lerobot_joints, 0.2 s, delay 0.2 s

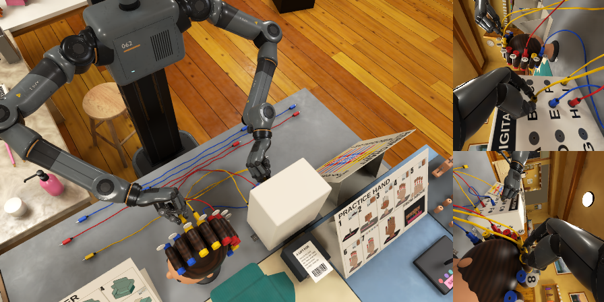R joints 55 81 -74 103 14 11 23, 662 -196 295, 74 15 -65, 11 94 34, 0, tips 16 34 123, 24 56 124, 6 45 63, -14 43 56. L joints 36 58 -60 103 10 -17 6, 656 122 182, 74 5 -67, -25 95 -21, 0, tips 17 -34 123, 24 -56 124, 6 -45 64, -14 -43 56. Torso joints 711. Camera 1031 -274 1196, -45 29 -84, 56 83 -1
{"right_j1.pos": 54.6, "right_j2.pos": 80.9, "right_j3.pos": -74.1, "right_j4.pos": 103.0, "right_j5.pos": 13.5, "right_j6.pos": 11.4, "right_j7.pos": 22.6, "right_grip.pos": 0, "right_thumb_x.pos": 16.1, "right_thumb_y.pos": 33.8, "right_thumb_z.pos": 122.8, "right_index_x.pos": 24.3, "right_index_y.pos": 55.8, "right_index_z.pos": 124.4, "right_middle_x.pos": 5.6, "right_middle_y.pos": 44.8, "right_middle_z.pos": 63.2, "right_ring_x.pos": -13.6, "right_ring_y.pos": 42.8, "right_ring_z.pos": 56.2, "left_j1.pos": 36.2, "left_j2.pos": 57.7, "left_j3.pos": -59.8, "left_j4.pos": 102.9, "left_j5.pos": 9.5, "left_j6.pos": -17.1, "left_j7.pos": 5.6, "left_grip.pos": 0, "left_thumb_x.pos": 17.5, "left_thumb_y.pos": -34.1, "left_thumb_z.pos": 122.9, "left_index_x.pos": 24.3, "left_index_y.pos": -56.2, "left_index_z.pos": 124.4, "left_middle_x.pos": 5.6, "left_middle_y.pos": -44.7, "left_middle_z.pos": 63.7, "left_ring_x.pos": -13.5, "left_ring_y.pos": -42.6, "left_ring_z.pos": 56.5, "t1.pos": 710.6}

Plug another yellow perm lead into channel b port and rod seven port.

{"right_j1.pos": 53.2, "right_j2.pos": 81.5, "right_j3.pos": -72.9, "right_j4.pos": 103.9, "right_j5.pos": 13.6, "right_j6.pos": 11.1, "right_j7.pos": 22.0, "right_grip.pos": 0, "right_thumb_x.pos": 20.4, "right_thumb_y.pos": 48.9, "right_thumb_z.pos": 118.1, "right_index_x.pos": 23.3, "right_index_y.pos": 41.1, "right_index_z.pos": 118.4, "right_middle_x.pos": 5.6, "right_middle_y.pos": 44.8, "right_middle_z.pos": 63.6, "right_ring_x.pos": -13.4, "right_ring_y.pos": 42.4, "right_ring_z.pos": 56.3, "left_j1.pos": 35.4, "left_j2.pos": 58.1, "left_j3.pos": -59.3, "left_j4.pos": 104.3, "left_j5.pos": 8.9, "left_j6.pos": -17.9, "left_j7.pos": 5.9, "left_grip.pos": 0, "left_thumb_x.pos": 22.9, "left_thumb_y.pos": -56.2, "left_thumb_z.pos": 114.4, "left_index_x.pos": 22.3, "left_index_y.pos": -34.6, "left_index_z.pos": 113.9, "left_middle_x.pos": 5.6, "left_middle_y.pos": -44.2, "left_middle_z.pos": 64.0, "left_ring_x.pos": -13.4, "left_ring_y.pos": -42.6, "left_ring_z.pos": 56.4, "t1.pos": 710.6}
